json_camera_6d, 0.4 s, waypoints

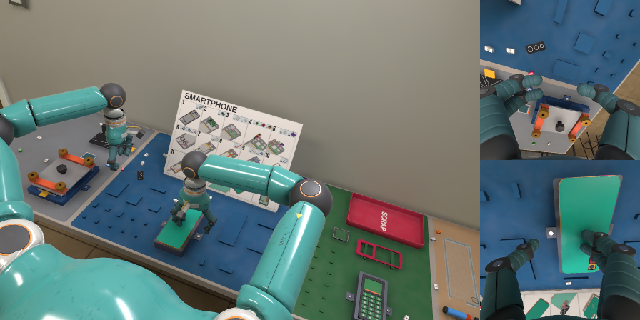R -136 188 1041, -11 75 65, -93 -30 20, 64, tips 0 -42 146, 12 40 147, -12 40 147. L -380 4 1132, -11 78 62, -8 61 -79, 47, tips 0 33 130, 12 -32 131, -12 -32 131. Base. Camera 881, 9 -76 -65
{"right": {"position": [-0.136, 0.188, 1.041], "rotation": [-0.344, 0.588, -0.732, -0.933, -0.302, 0.196], "gripper": 0.064, "thumb": [0.000, -0.042, 0.146], "index": [0.012, 0.040, 0.147], "middle": [-0.012, 0.040, 0.147]}, "left": {"position": [-0.380, 0.004, 1.132], "rotation": [0.991, 0.136, 0.011, -0.075, 0.613, -0.787], "gripper": 0.047, "thumb": [0.000, 0.033, 0.130], "index": [0.012, -0.032, 0.131], "middle": [-0.012, -0.032, 0.131]}, "base": [0.000, 0.000, 0.000]}

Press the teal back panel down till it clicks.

{"right": {"position": [-0.137, 0.201, 1.052], "rotation": [-0.345, 0.587, -0.732, -0.933, -0.301, 0.198], "gripper": 0.066, "thumb": [0.000, -0.041, 0.146], "index": [0.012, 0.041, 0.147], "middle": [-0.012, 0.041, 0.147]}, "left": {"position": [-0.380, 0.005, 1.132], "rotation": [0.991, 0.137, 0.009, -0.077, 0.613, -0.786], "gripper": 0.048, "thumb": [0.000, 0.033, 0.130], "index": [0.012, -0.032, 0.131], "middle": [-0.012, -0.032, 0.131]}, "base": [0.000, 0.000, 0.000]}
